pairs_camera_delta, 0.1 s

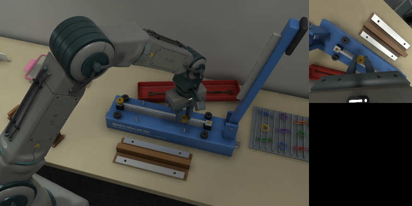R 91 43 1082, -1 67 75, -91 31 -28, 23. Base. Camera 951, 2 -66 -75

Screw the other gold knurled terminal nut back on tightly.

position x=+44 y=-9 z=-4 rotation rx=+0.3 ry=-10.9 rz=-12.3 grip=-23 | base forward=+0 left=+0 turn_left=+0.0
